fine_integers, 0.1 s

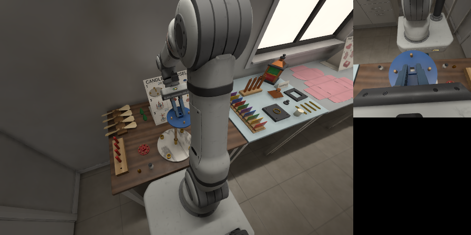R 348 -28 286, -71 -2 -71, -2 100 0, 19. Base. Camera -5 123 728, 59 -22 -78, -36 -93 0
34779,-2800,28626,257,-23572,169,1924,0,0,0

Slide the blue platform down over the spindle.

35113,-1103,28308,333,-23591,122,1110,4,-1,1
